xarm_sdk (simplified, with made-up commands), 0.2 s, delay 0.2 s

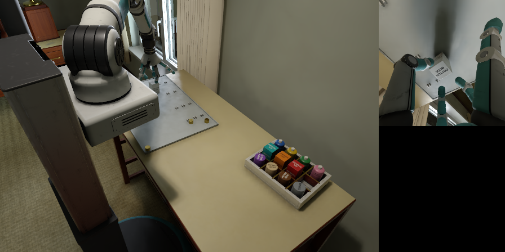R 495 506 105, 0 0 -100, 8 100 0, 64, tips 0 -40 147, 109 -36 133, 23 33 147, -24 32 147, -113 -37 129. Base. Camera -123 -594 799, 48 60 -64, 78 -62 0
arm.set_servo_cartesian([495.0, 506.3, 105.3, 179.9, 0.0, 175.6])
arm.set_gripper_position(343)
arm.move_thumb(0.0, -39.8, 146.8)
arm.move_index(109.1, -35.6, 132.6)
arm.move_middle(23.1, 32.6, 146.7)
arm.move_ring(-23.9, 32.1, 147.1)
arm.move_little(-113.1, -37.0, 128.6)
base.move(0.0, 0.0, 0.0)

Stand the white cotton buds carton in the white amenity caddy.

arm.set_servo_cartesian([498.9, 508.2, 90.3, 179.9, 0.0, 175.6])
arm.set_gripper_position(344)
arm.move_thumb(0.0, -39.6, 146.8)
arm.move_index(112.8, -36.7, 128.9)
arm.move_middle(23.0, 32.9, 146.7)
arm.move_ring(-23.9, 32.0, 147.1)
arm.move_little(-113.6, -37.0, 128.1)
